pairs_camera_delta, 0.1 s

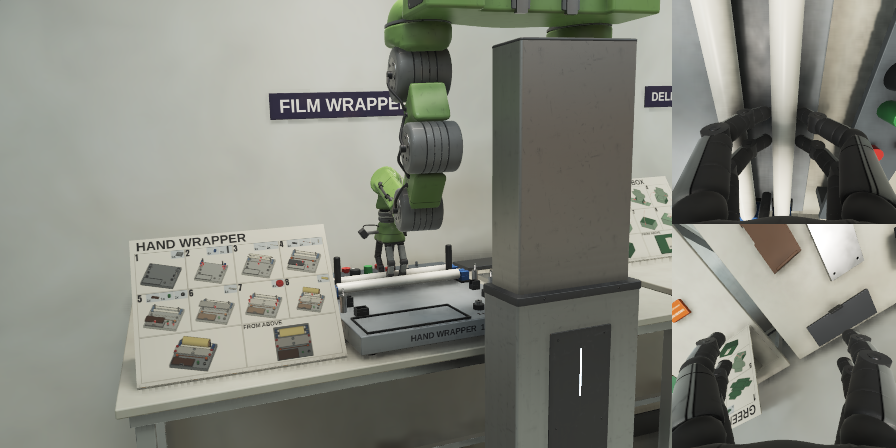R 711 -160 1777, 4 99 15, -96 0 29, 126, tips 18 -74 147, 18 74 147, -18 74 147, -18 -74 147. L 153 139 1548, 5 99 15, -30 -13 95, 28, tips 18 21 147, 18 -22 147, -18 -22 146, -18 21 146. Base. Camera 462, -4 -99 -15

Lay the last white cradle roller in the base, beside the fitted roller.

R: position x=+0 y=+0 z=+0 | L: position x=+0 y=+0 z=+0 grip=+6 thumb thumb_x=+0 thumb_y=+3 thumb_z=+0 index index_x=+0 index_y=-3 index_z=+0 middle middle_x=+0 middle_y=-2 middle_z=+0 ring ring_x=+0 ring_y=+4 ring_z=+0 | base forward=+0 left=+0 turn_left=+0.0
